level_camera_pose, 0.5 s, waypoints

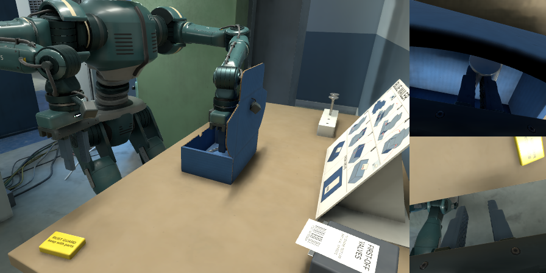R -271 288 539, 2 100 0, -43 1 -90, 30. L 64 351 758, 0 100 0, -43 0 -90, 8. Base. Camera 1210, 1 39 92, 100 -2 0
R432572385502600500457501410030 L516588440500600500457500410008 B500500500

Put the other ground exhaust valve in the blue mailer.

L519598439501600500457500410000
